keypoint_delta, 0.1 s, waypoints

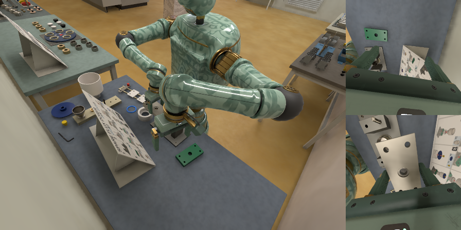R -41 611 623, 0 100 0, -70 0 -71, 70. L 31 464 324, 0 100 -1, -86 0 -51, 110. Base. Camera 792, 5 73 69, 100 -7 0

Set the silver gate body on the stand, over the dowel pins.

R537507501494499492507500507 L500500500499500501501500497 B500500500
